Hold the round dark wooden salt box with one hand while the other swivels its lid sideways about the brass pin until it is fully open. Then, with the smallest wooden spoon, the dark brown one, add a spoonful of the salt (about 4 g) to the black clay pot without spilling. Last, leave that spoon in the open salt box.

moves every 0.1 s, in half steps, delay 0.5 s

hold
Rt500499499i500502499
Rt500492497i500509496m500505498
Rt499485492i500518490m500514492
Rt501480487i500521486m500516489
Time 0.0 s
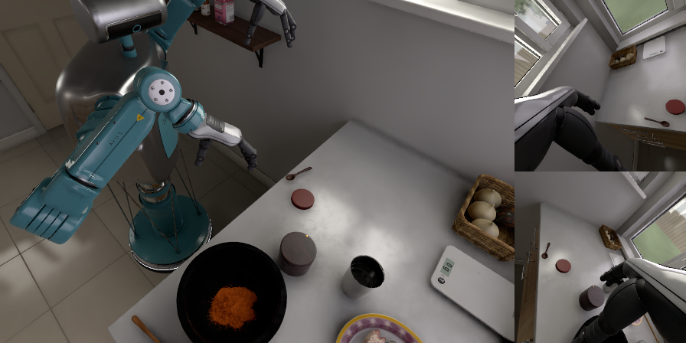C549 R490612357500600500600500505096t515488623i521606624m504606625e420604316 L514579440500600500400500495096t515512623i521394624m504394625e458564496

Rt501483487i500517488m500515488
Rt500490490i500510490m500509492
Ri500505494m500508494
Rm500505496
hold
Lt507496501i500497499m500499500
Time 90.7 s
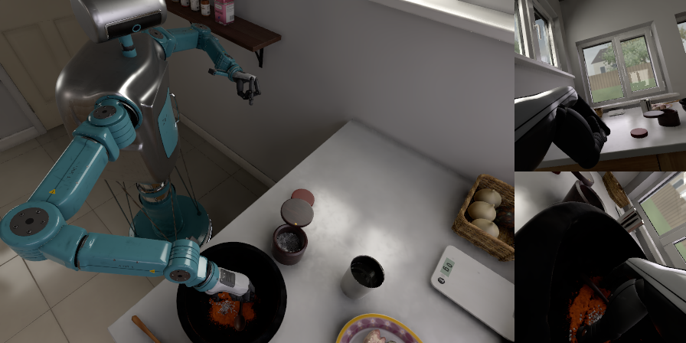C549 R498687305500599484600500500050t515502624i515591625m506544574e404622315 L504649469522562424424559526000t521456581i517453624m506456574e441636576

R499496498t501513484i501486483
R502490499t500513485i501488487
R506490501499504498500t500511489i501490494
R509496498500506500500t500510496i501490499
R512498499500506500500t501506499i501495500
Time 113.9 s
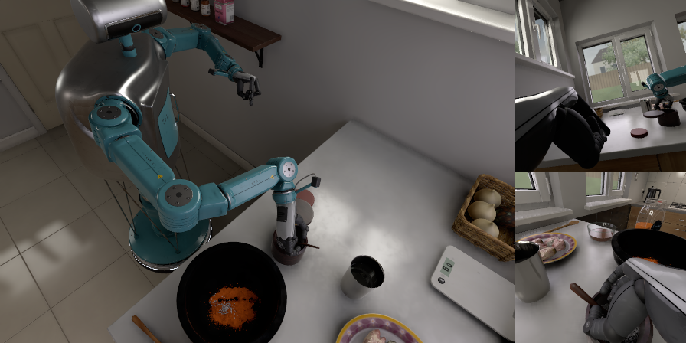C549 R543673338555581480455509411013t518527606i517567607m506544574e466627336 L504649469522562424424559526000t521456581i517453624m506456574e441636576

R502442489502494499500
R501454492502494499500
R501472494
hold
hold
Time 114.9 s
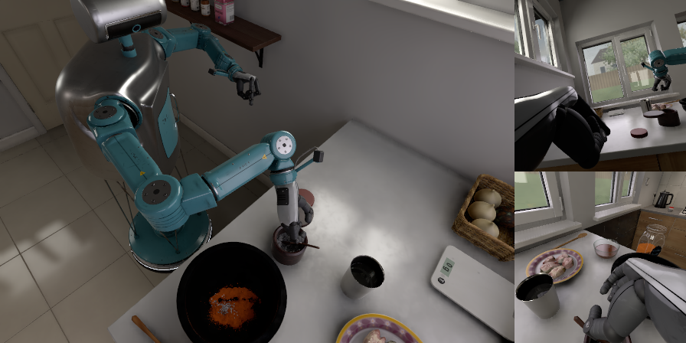C549 R542648335558581488464512407013t518527606i517567607m506544574e461617331 L504649469522562424424559526000t521456581i517453624m506456574e441636576

hold
hold
hold
hold
hold
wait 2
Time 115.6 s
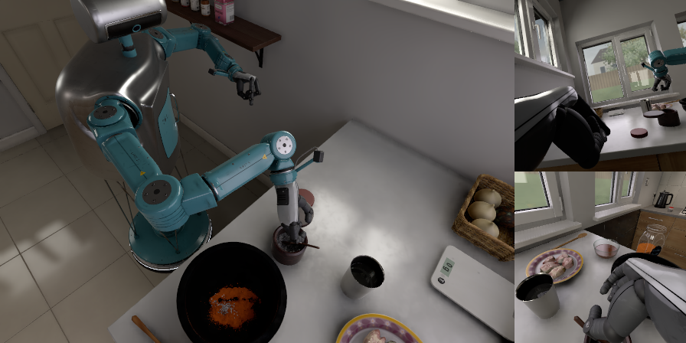C549 R542648335558580487464512408013t518527606i517567607m506544574e461617331 L504649469522562424424559527000t521456581i517453624m506456574e441636576

hold
hold
hold
hold
hold
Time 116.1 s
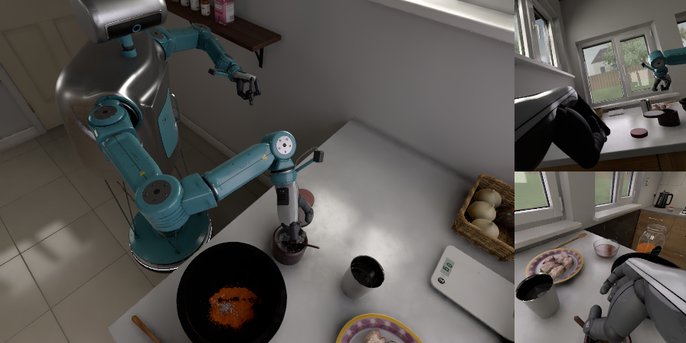C549 R542648335558580487464512408013t518527606i517567607m506544574e461617331 L504649469522562424424559526000t521456581i517453624m506456574e441636576

hold
hold
hold
hold
hold
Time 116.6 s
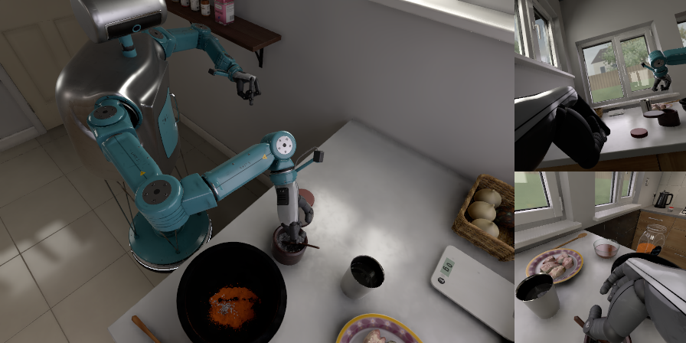C549 R542648335558580487464512408013t518527606i517567607m506544574e461617331 L504649469522562424424559526000t521456581i517453624m506456574e441636576

done
